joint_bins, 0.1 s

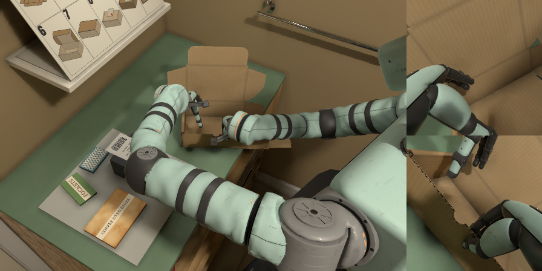R joints 46 6 -51 95 58 -153 151, 459 -5 885, 6 -3 -100, 84 -54 7, 0, tips 13 35 103, 17 45 104, 2 44 104. L joints 79 40 -82 75 115 -39 19, 564 19 926, -24 -31 -92, -78 62 0, 81, tips 13 10 103, 18 -89 104, 4 -90 106. Torso joints 279. Base. Camera 23 495 1695, 47 -43 -77, -65 -76 3

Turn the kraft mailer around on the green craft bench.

129 122 130 121 126 126 132 0 128 128 128 128 128 128 128 128 128 129 127 127 128 127 127 128 255 128 128 128 128 128 128 128 128 128 128 128 128 128
